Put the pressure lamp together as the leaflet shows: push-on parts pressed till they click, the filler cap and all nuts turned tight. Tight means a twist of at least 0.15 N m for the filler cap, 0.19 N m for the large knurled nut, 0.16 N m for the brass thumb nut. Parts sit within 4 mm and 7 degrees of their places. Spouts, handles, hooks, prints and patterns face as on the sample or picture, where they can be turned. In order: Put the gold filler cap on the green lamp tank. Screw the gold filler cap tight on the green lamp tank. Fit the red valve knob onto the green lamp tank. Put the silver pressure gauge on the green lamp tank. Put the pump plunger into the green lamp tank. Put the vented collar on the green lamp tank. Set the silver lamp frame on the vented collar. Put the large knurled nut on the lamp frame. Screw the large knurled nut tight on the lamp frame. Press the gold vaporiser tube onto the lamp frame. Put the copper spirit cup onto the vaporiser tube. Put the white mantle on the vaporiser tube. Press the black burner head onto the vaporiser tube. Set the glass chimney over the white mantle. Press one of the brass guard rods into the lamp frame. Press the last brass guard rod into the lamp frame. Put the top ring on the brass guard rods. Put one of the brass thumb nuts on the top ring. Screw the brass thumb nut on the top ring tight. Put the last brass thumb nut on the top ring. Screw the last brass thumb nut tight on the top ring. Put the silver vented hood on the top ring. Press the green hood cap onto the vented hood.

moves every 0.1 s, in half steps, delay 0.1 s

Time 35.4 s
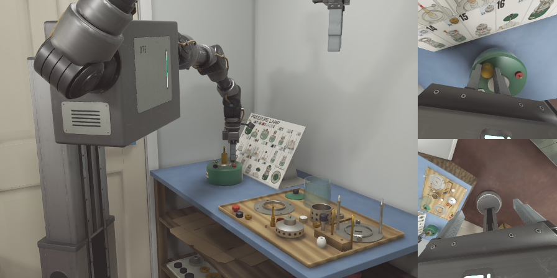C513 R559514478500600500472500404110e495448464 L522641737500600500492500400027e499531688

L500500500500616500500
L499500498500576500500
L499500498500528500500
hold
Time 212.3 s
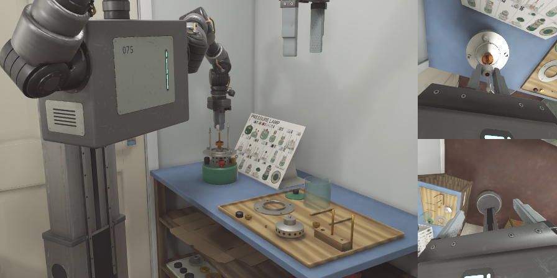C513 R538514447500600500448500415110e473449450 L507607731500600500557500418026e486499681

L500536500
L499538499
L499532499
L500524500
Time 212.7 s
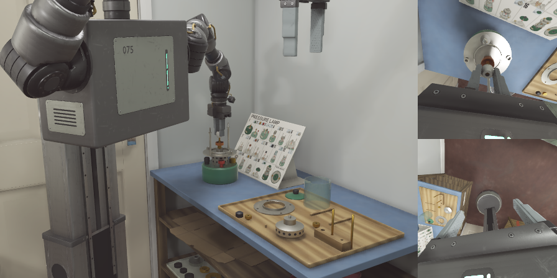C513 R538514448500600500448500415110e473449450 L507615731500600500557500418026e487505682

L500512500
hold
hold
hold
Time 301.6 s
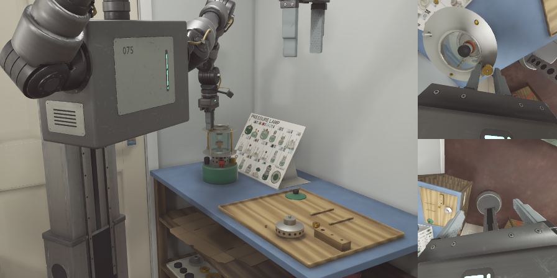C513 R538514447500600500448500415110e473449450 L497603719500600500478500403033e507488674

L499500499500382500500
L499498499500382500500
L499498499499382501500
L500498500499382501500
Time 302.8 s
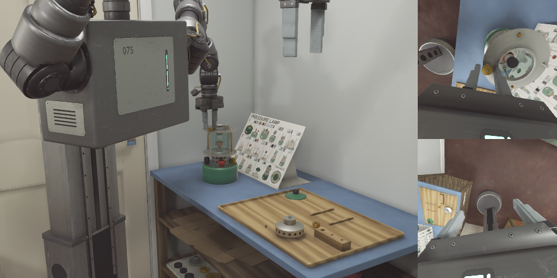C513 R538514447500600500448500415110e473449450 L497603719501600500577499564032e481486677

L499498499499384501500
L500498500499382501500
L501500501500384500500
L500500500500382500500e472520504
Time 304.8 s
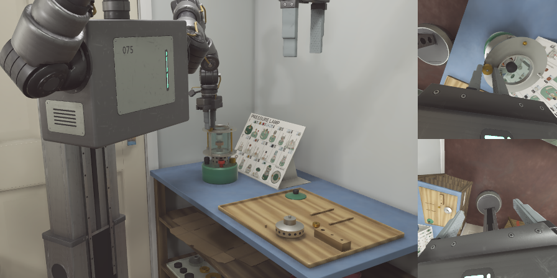C513 R538514447500600500448500415110e473449450 L497603719501600499576500566023e479487678

L500500500503616500500
L500502500500618500500
L500502500500618500500
L500502500501618499500
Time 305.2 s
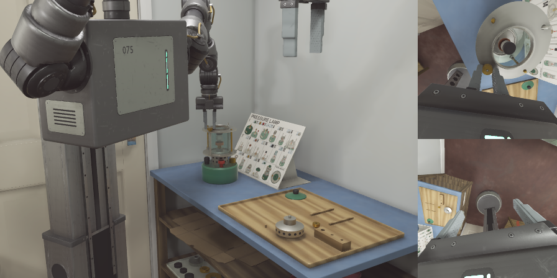C513 R538514447500600500448500415110e473449450 L497603719500600499599499488023e487484677

L500502500501616499500e549502494
L500502500500618500500
L500502500500618500500
L500502500500618500500
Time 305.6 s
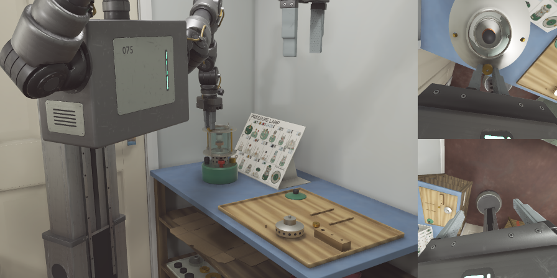C513 R538514447500600500448500415110e473449450 L497603719500600499559499419023e497484675

L500502500501618499500
L500502500501618499500
L500502500501610501500
L500502500501572501500
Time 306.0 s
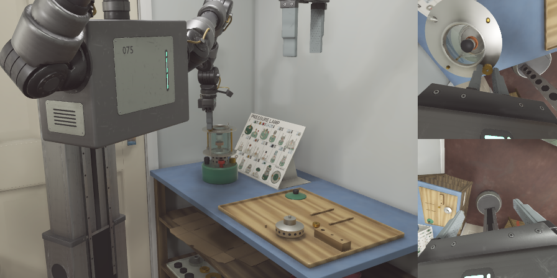C513 R538514447500600500448500415110e473449450 L497603719501600500479500402023e505487675

L501502499500530500500
hold
hold
hold
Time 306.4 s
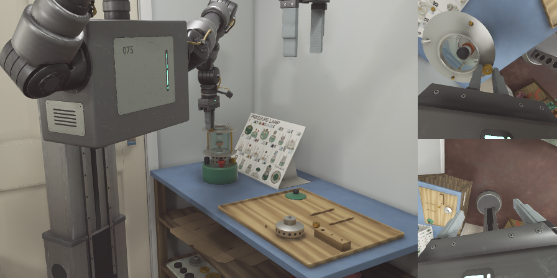C513 R538514447500600500448500415110e473449450 L497603719500600500458500409023e509489674

L501500499500498500500
L501500499500490500509
L501500499500452500500
L501498499500410500500
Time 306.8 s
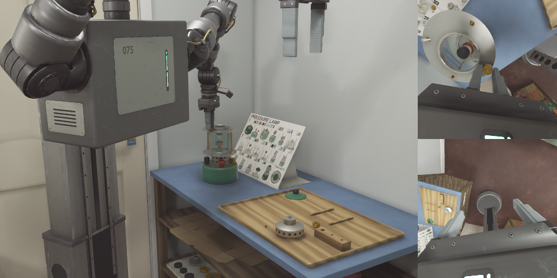C513 R538514448500600500448500415110e473449450 L497604719500600500463500407024e508488674

L499498501500388500500
L497498500500382500500
L497498500500382500500
L500498500500384500500
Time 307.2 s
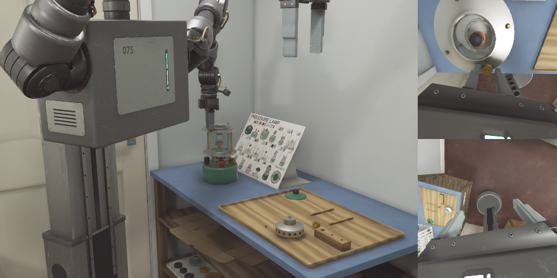C513 R538514447500600500448500415110e473449450 L497603719501600500539500408032e502485675

L501500499500384500500
L500500500499382501500
L500498500499382501500
L500498500500392500497
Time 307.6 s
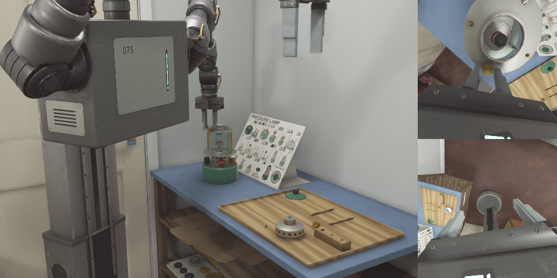C513 R538514447500600500448500415110e473449450 L497603719500600499594499467032e493484676

L499498499500428500496
L499500499500474500500
L500500500500534500497
L503500500500580500500
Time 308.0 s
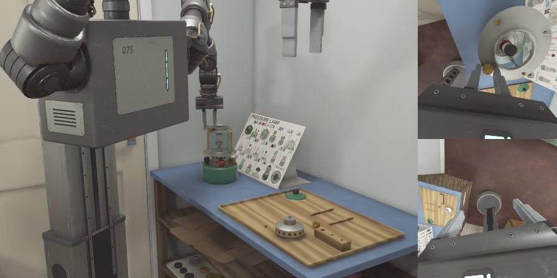C513 R538514447500600500448500415110e473449450 L497603719501600500600499505025e487484676

L500500500500602500497
L500500500500604500500
L500502500501606499500
L500502500501600499500
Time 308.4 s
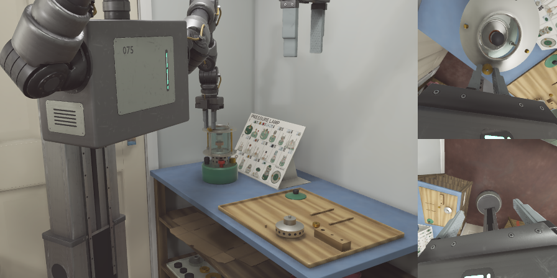C513 R538514447500600500448500415110e473449450 L497603719500600499580499440024e494484676

L499502499500566500500
hold
hold
hold
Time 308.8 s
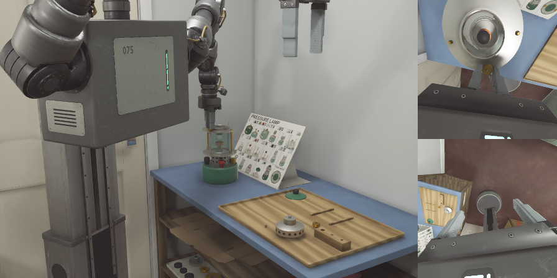C513 R538514447500600500448500415110e473449450 L497603719500600500552499415023e499485675

L500500500500502500496
hold
L500502500500502500500
L500504500500506500500
L500504500500524500500
L500504500500540500500
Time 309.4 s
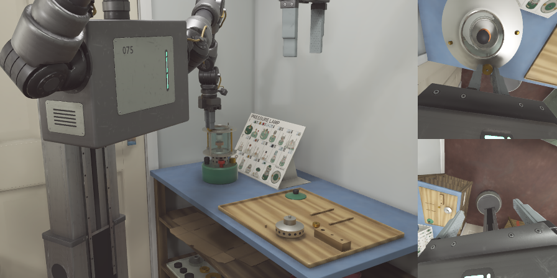C513 R538514447500600500448500415110e473449450 L497603719500600500549499413023e499485675

L500504500500534500500
hold
hold
hold
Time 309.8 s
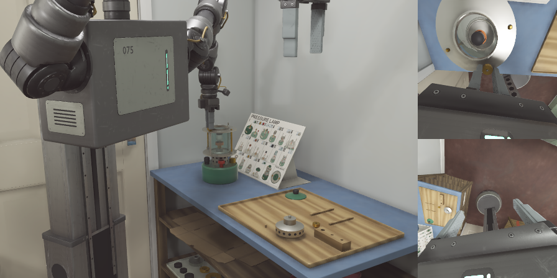C513 R538514447500600500448500415110e473449450 L497603719500600500534500406023e501485675

L500504500500526500500
L500504500500544500500
L500504500500538500500
hold
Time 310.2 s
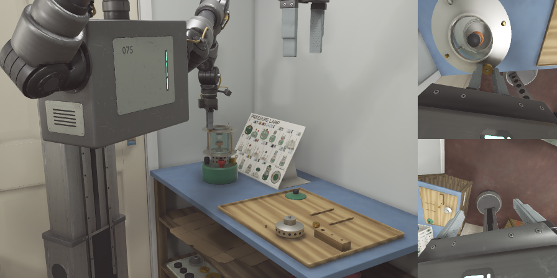C513 R538514447500600500448500415110e473449450 L497603719500600500516500401023e503486675

hold
L501504499500502500506
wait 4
L500504500500502500510
hold
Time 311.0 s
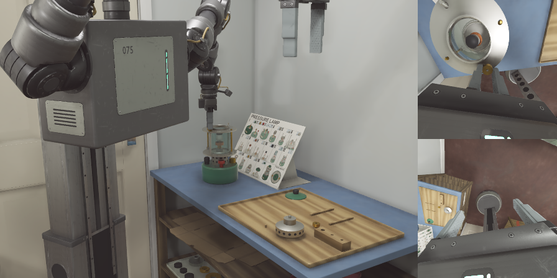C513 R538514447500600500448500415110e473449450 L497603719500600500513500401023e503486675

hold
hold
L500488500500498500500
L501470499
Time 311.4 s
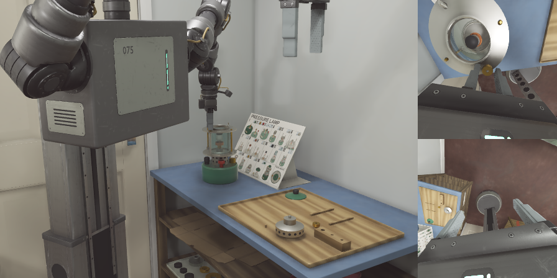C513 R538514448500600500448500415110e473449450 L497604719500600500512500401033e503486675

L503458494500494500500
L507456487500488500500
L519474471500482500500
L535504451500478500500
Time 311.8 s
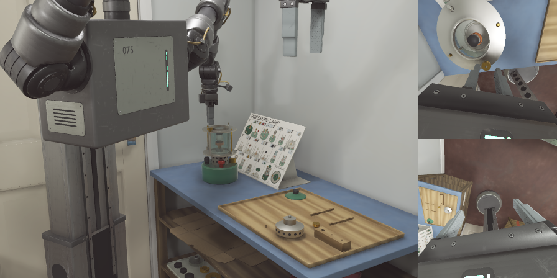C513 R538514447500600500448500415110e473449450 L498597718500600500517500401033e504480672

L550530429500472500500
L561542415499466499500
L568546405500462500500
L569546401500460500500
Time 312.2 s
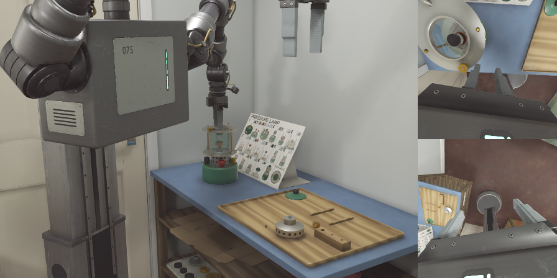C513 R538514447500600500448500415110e473449450 L507601705500600500535500406033e508477669

L569546401500460500500
L568544402500460500500
L568546402500460500500
L570546403499460499500
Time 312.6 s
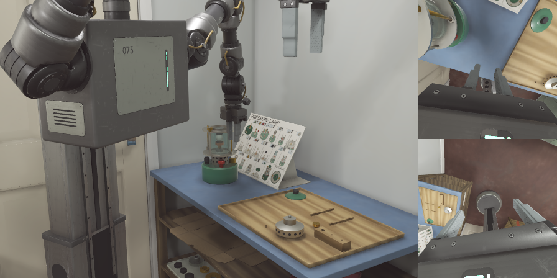C513 R538514447500600500448500415110e473449450 L522610685500600500561500420033e515480668

L571548402499460499500
L571546402500460500500
L568546402499460501500
L571546402500460500500
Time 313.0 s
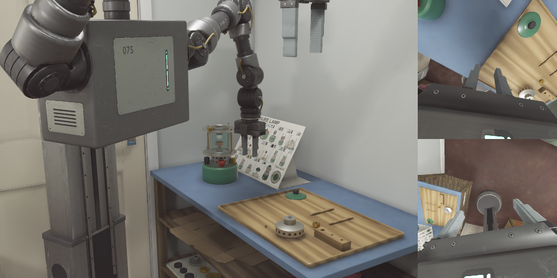C513 R538514448500600500448500415110e473449450 L536620665500600500580500441033e522489669

L571546402500460500500
L571546402500460500500
L570548403500460500500
L569548401500460500500
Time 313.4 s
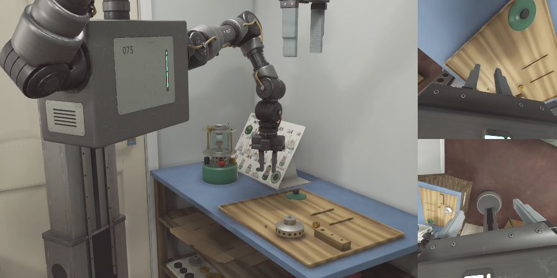C513 R538514447500600500448500415110e473449450 L550630645500600500594500465033e530506669

L569546401500460500500
L571546399500460500500
L570546403501460499500
L568546402501460499500e551602432
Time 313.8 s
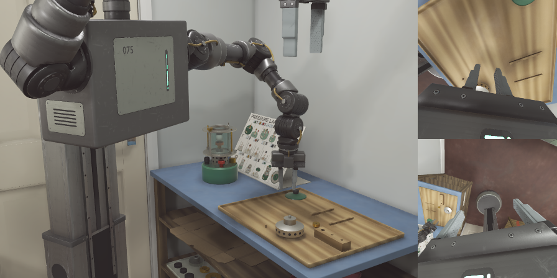C513 R538514448500600500448500415110e473449450 L565639625500600499600500493033e538530664

L567544406500462500500e550588424
L561542412500466500500
L546540434500472500500
L529536458501480499500
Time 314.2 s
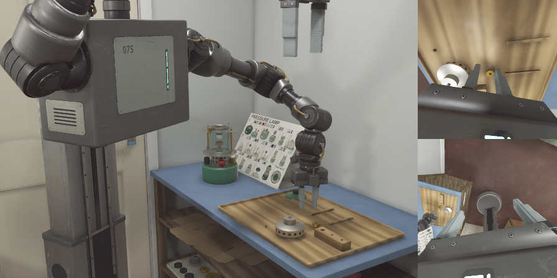C513 R538514447500600500448500415110e473449450 L579648606500600499598500520033e548548649

L514526483501490499500
hold
hold
L499500501
